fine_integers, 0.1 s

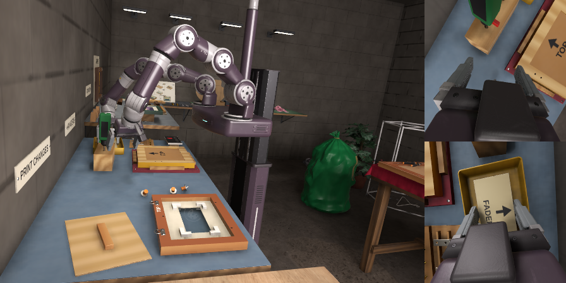R 527 -264 918, 2 56 -82, 100 -5 -1, 79. L 505 108 998, 13 -53 -84, -97 -23 0, 94. Base. Camera 654 1282 1310, -40 -89 -22, -92 39 10
52673,-26379,91780,-19333,-18284,-5909,7900,50474,10806,99811,21282,-16821,6340,9400,0,0,0

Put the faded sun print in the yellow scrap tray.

52664,-26370,90368,-19366,-18291,-5923,7408,45636,7798,100047,20802,-16935,6441,9400,-6,17,1
